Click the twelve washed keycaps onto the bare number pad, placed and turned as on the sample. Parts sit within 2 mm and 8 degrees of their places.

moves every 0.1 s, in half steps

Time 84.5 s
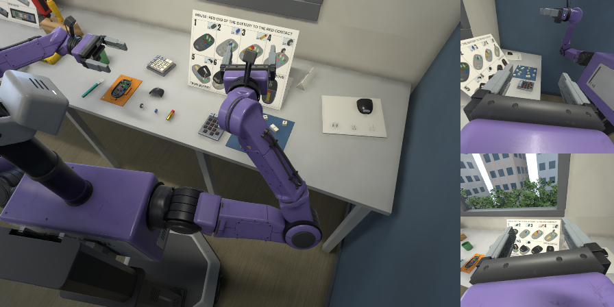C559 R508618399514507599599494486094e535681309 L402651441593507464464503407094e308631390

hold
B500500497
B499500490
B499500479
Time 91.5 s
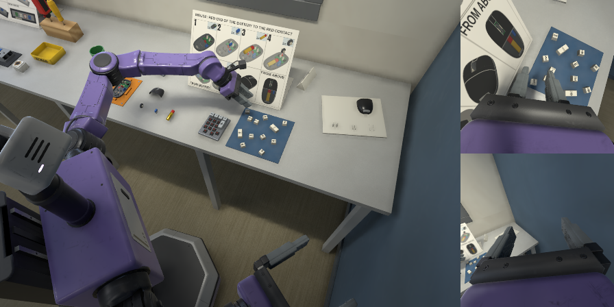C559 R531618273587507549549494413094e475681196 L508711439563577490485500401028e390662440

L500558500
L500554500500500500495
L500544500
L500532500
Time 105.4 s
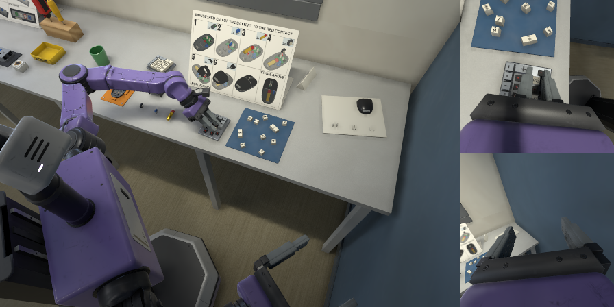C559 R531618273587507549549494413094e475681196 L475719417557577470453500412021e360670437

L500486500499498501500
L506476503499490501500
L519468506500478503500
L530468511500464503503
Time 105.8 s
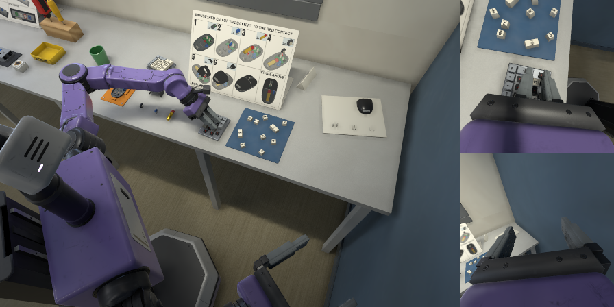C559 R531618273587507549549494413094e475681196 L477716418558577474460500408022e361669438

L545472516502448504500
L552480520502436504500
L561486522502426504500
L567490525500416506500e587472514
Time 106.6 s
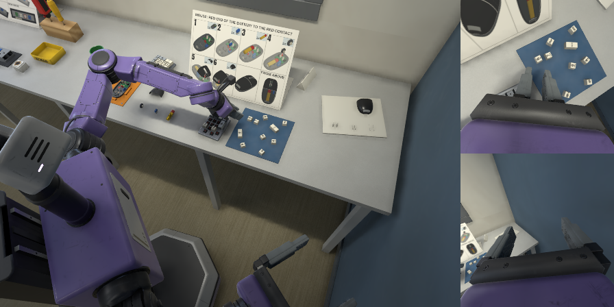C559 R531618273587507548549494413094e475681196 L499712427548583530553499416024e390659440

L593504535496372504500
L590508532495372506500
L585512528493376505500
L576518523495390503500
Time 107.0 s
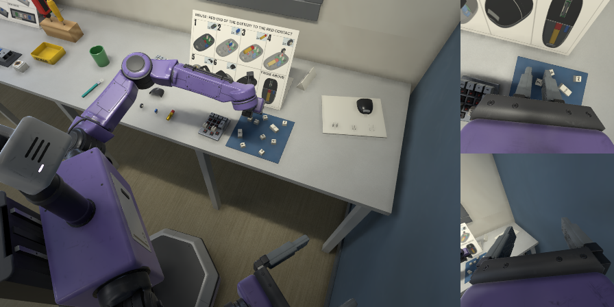C559 R531618273587507548549494413094e475681196 L514713433514585550596500473024e422654427

L562526515494408500500
L544534510496430499500
L529544507497452500500
L516546503499472499500
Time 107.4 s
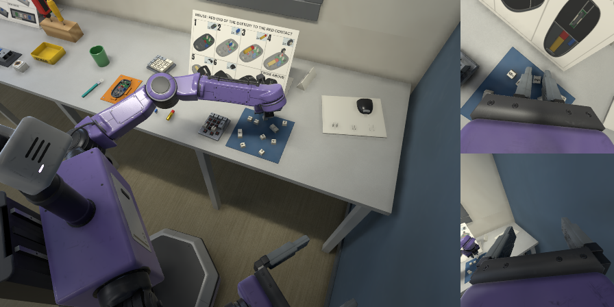C559 R531618273587507548549495413094e475681196 L522719434494587550599500512024e441660410

L507542501500486500500
L503528500
L501514501
hold
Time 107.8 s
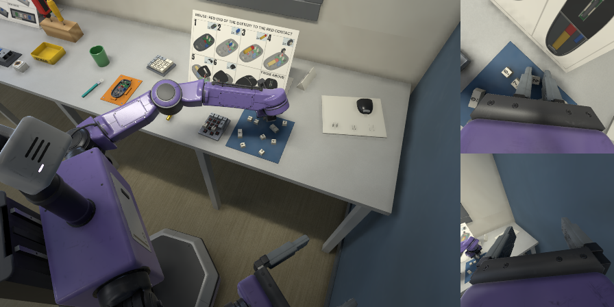C559 R531618273587507549549494413094e475681196 L522723435492587549599500516024e444664407

hold
hold
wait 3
L500500500500500500486
hold
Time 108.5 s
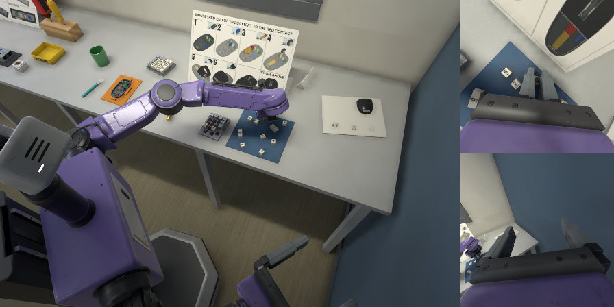C559 R531618273587507549549495413094e475681196 L523723435492587549599500516015e444664407

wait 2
L500496500500500500495
L500486500500500500504
L496470499500506500500
L489452498500514500500
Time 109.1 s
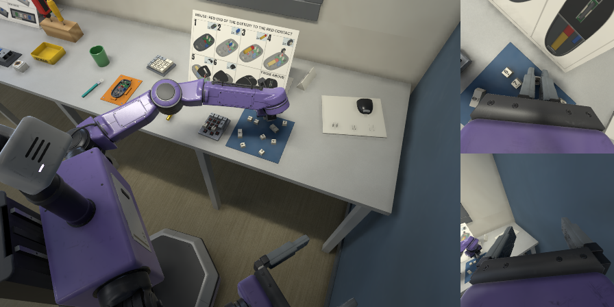C559 R531618273587507549549495413094e475681196 L523722435493587550599500515015e443663407

L474444496500532500500
L459446492500554500500
L438458488499578501500
L422468482499598501500
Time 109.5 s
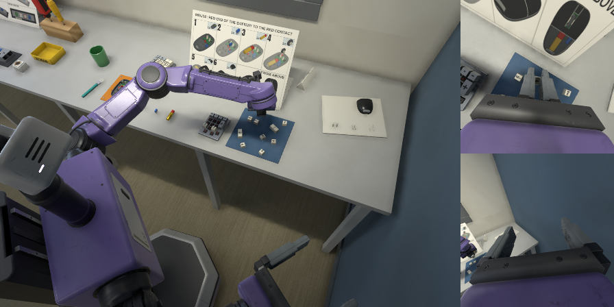C559 R531618273587507549549495413094e475681196 L517713433506586550599500488015e431655420

L412478475499610501500e336496605
L408486471497616500500
L406490467499620499500
L406494467500620500500
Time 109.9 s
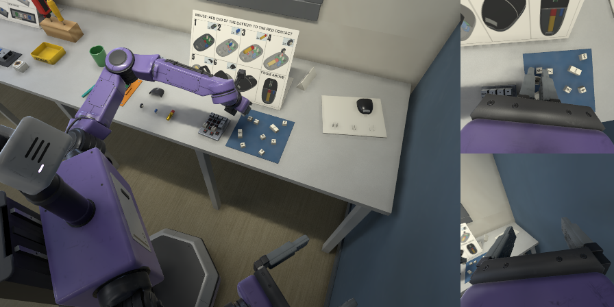C559 R531618273587507549549494413094e475681196 L502710429535587536572500430015e403655436

L406498467500618500500
L410502468500612500500
L416504471499604499500
L422506473499594499500
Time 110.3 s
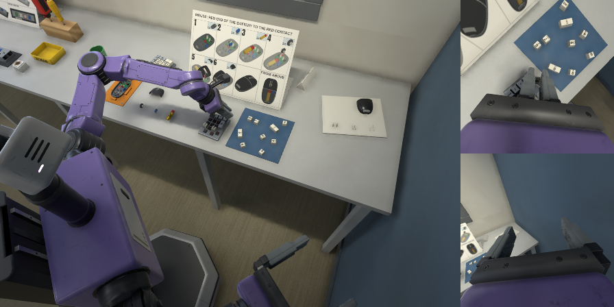C559 R531618273587507549549494413094e475681196 L487710424549587507514500401015e378662440

L428508476500584500500
L436512478500576500500
L445516483499564501500
L455522487499552501500
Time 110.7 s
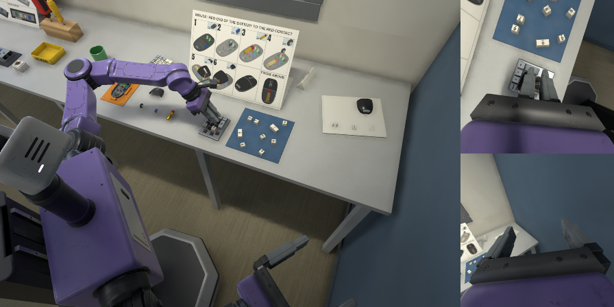C559 R531618273587507549549494413094e475681196 L476711420548586485470501405015e366666439

L468524490499536501500
L481524494500522500500
L491520498
L497512500500504500500
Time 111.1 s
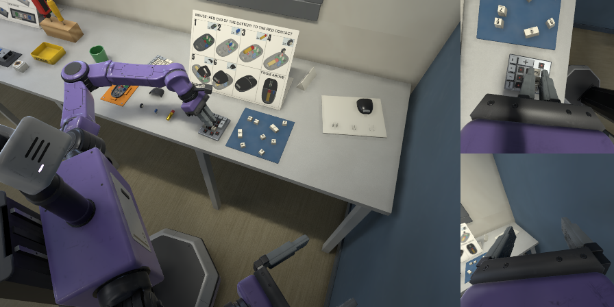C559 R531618273587507549549494413094e475681196 L471715419545586477454500411015e363668438

hold
hold
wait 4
L499508499
L499516499
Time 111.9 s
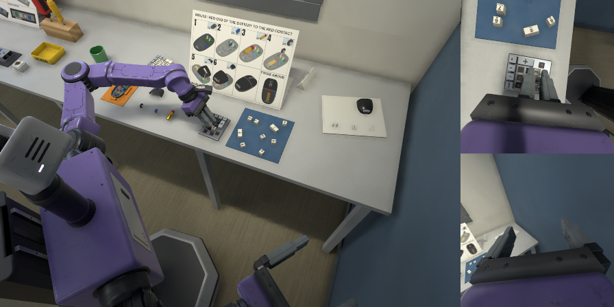C559 R531618273587507549549494413094e475681196 L471716419545586477454500411015e363668438

L499520499
L500520500
L500518500
L500518500
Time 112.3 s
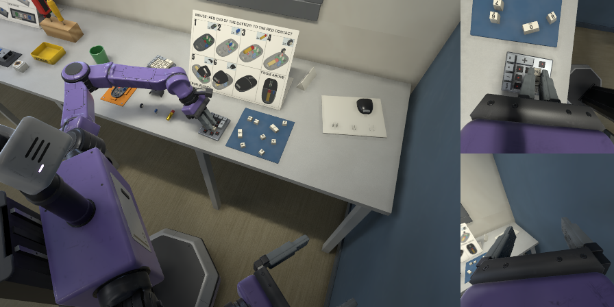C559 R531618273587507549549494413094e475681196 L471719419544587477454500411015e363668438

L500516500
L500516500
L500518500
L500516500
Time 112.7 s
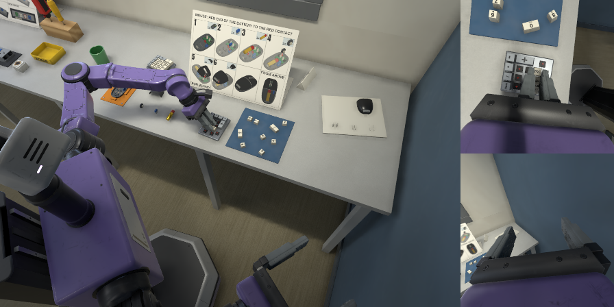C559 R531618272587507549549495413094e475681196 L471720419545586477454501411015e363669438

L500508500
L500502500
L500500500
hold
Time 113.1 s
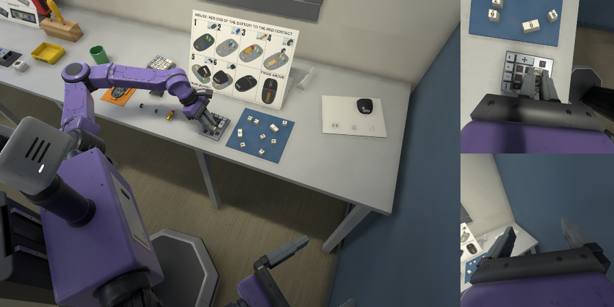C559 R531618273587507549549494413094e475681196 L471720419545586477454500411015e363669438

hold
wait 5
L500500500500500500510
L500500500500500500506
hold
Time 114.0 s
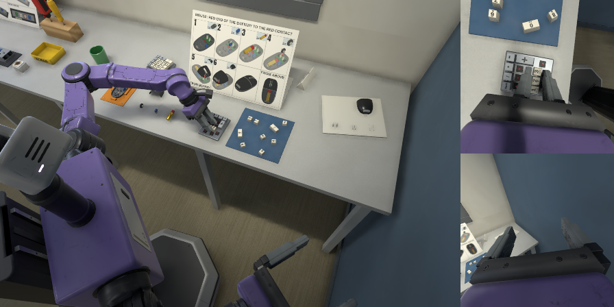C559 R531618273587507549549494413094e475681196 L471720419545587477454500411021e363669438

hold
L500494500
L503484500
L518472500499498499500
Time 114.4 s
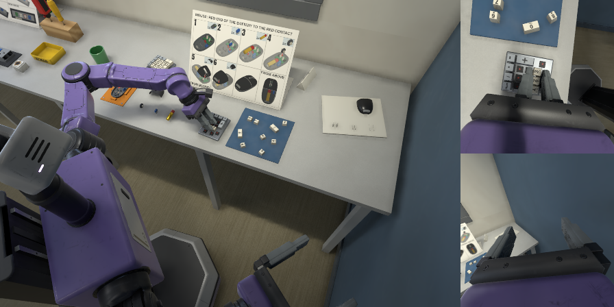C559 R531618273587507549549494413094e475681196 L471719419545587477454500411021e363668438

L547462502498496496500
L582460504497492495503
L615468506497490492500
L636478509495488490500e615474509
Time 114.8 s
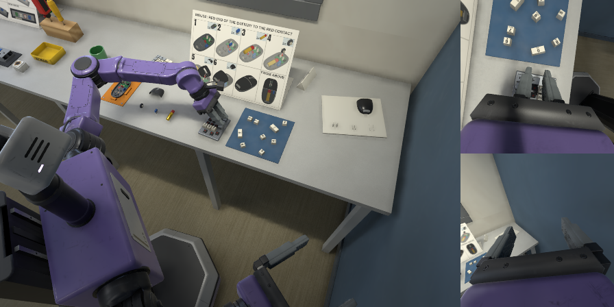C559 R531618273587507549549494413094e475681196 L485713420548585477458500409024e373664440

L648486509495486488500e621486503
L651492509495486488500
L651496509496484486500
L651502509496484486500
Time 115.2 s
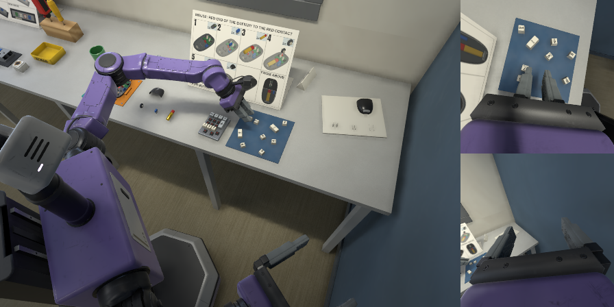C559 R531618273587507549549494413094e475681196 L510712421555581479465499406024e394662439

L653506508496484486500
L648514509496486486500
L639524509498486487500
L617536508499488489500
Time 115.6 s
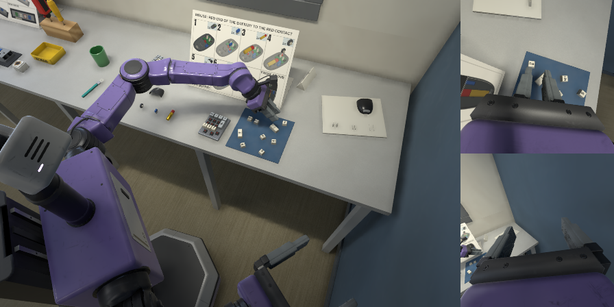C559 R531618273587507548549494413094e475681196 L535714422561577482472499404024e415664433

L585548507500490492500
L553552504
L524544503501496496500
L509530502
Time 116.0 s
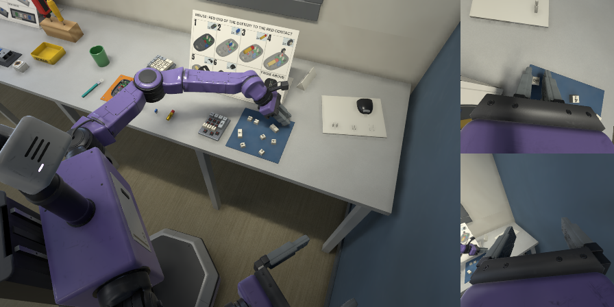C559 R531618273587507549549494413094e475681196 L544722423564575484476500403024e425670427

hold
hold
L500502500
hold
hold
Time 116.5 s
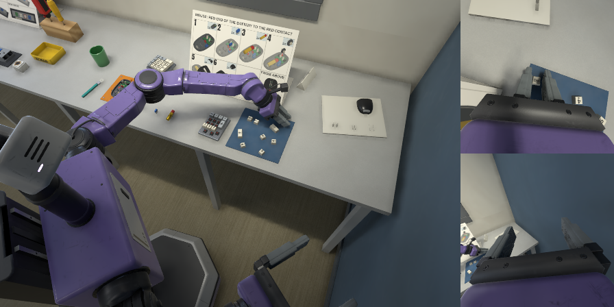C559 R531618273587507549549494413094e475681196 L544723423565575484476500403024e425671427

hold
hold
L500500500500500500487
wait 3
L500496500500500500494
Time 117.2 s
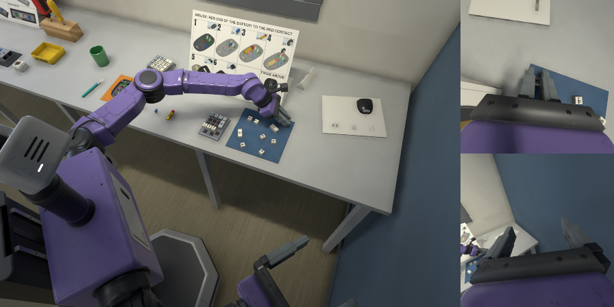C559 R531618273587507549549494413094e475681196 L544723423565575484476500403015e425671427

L500486500
L493468499500496500500
L480448498500490500500
L462440498500482500500
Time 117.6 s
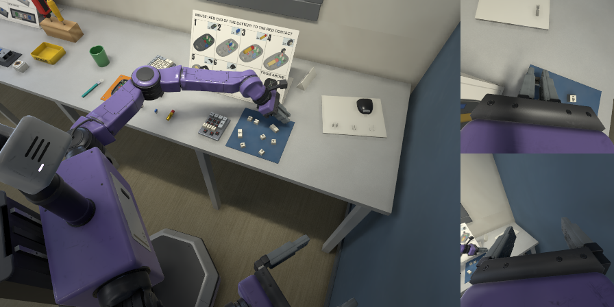C559 R531618273587507549549495413094e475681196 L542718423565574486479500402015e423668428

L440448495500470500500
L423460493499460499500
L412472491497454500500
L397482489499448501500
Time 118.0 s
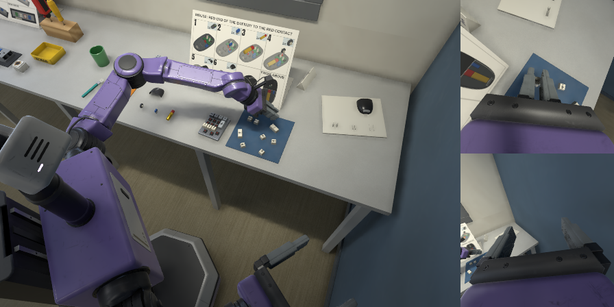C559 R531618273587507549549494413094e475681196 L529711422567574501502500400015e412659434

L382488488499440501500
L368492486499430501500
L356494487500424500500
L349498486500422500500
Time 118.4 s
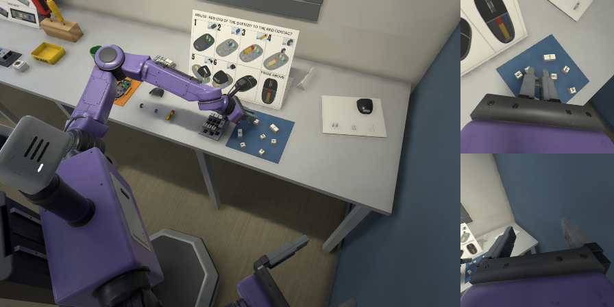C559 R531618273587507549549494413094e475681196 L507709420562574526540499408015e399653437

L346502486501420501500
L352506486501422501500
L360510485500426503500
L379516488500436503500e493488496
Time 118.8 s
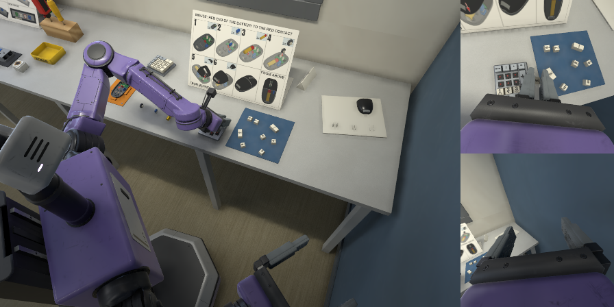C559 R531618273587507549549494413094e475681196 L483710417545574549574499433015e392649437

L403524491500450503500
L433530494500464503500
L462530498
L483524498
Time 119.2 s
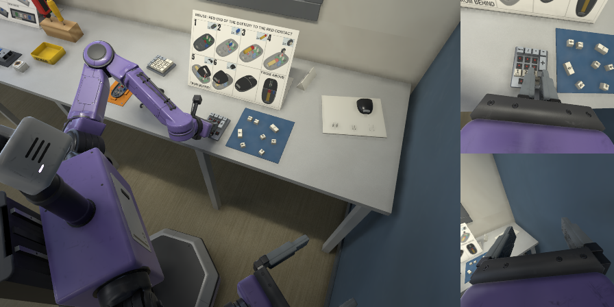C559 R531618273587507549549494413094e475681196 L472715416535575557586500449015e392649437

L493514499
L497506500500498500500
hold
hold
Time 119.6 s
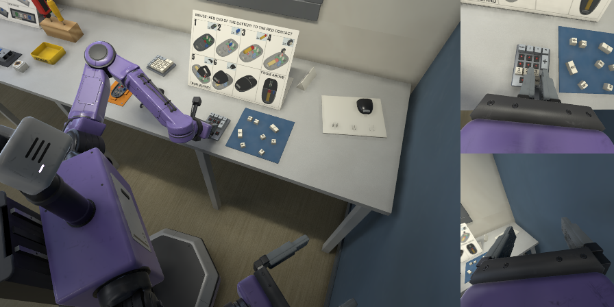C559 R531618273587507549549494413094e475681196 L472716416534575557586500450015e392650437

hold
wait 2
L500508500
L500516503
L500520503
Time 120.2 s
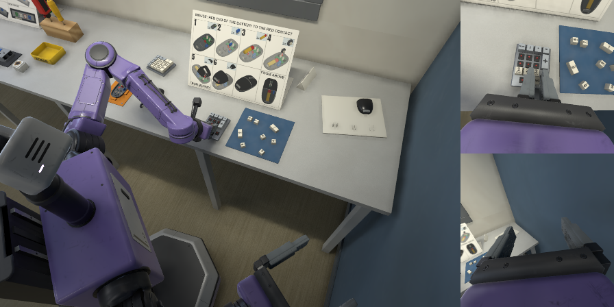C559 R531618273587507549549494413094e475681196 L472717417534575558586500450015e393650437

L500518503
L500518500
L500516500
L500516500
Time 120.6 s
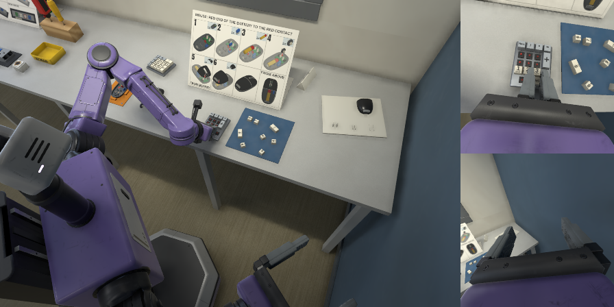C559 R531618273587507549549494413094e475681196 L472720417534574558586500450015e394651437

L500518500
hold
hold
L500510500
L500502500
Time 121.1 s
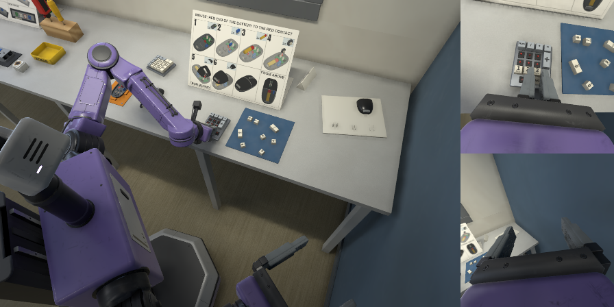C559 R530618272587507549549495413094e475681196 L472720417534574559586500450015e394651437

L500500500
hold
hold
hold
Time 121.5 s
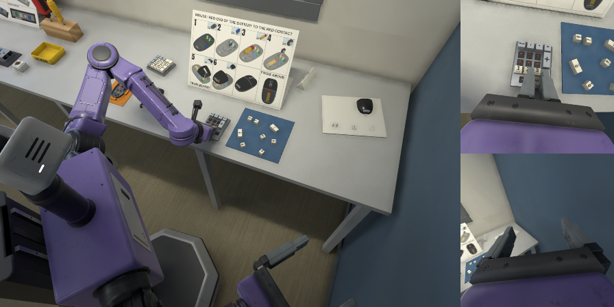C559 R531618273587507549549494413094e475681196 L472720417534574558586500450015e394651437

L500500500500500500510
L500500500500500500506
hold
hold
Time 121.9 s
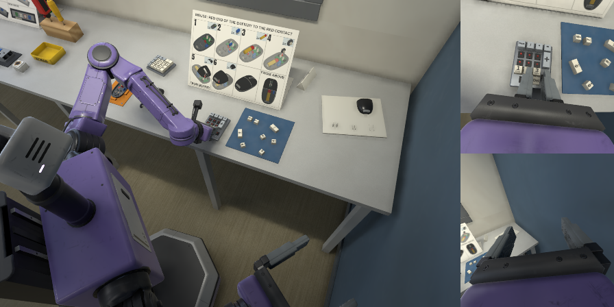C559 R531618273587507549549494413094e475681196 L472720417534574558586500450021e394651437

L504486501500498500500
L513462501500494500500
L544448502497476500500
L587452502495450503500
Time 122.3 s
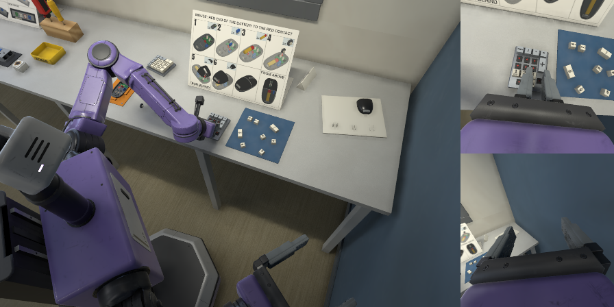C559 R531617273587507549549494413094e475681196 L474715417531575559589500454021e396649436

L622482499492432503500
L634520494490428502500
L610550491492440500500
L566564495496462499500
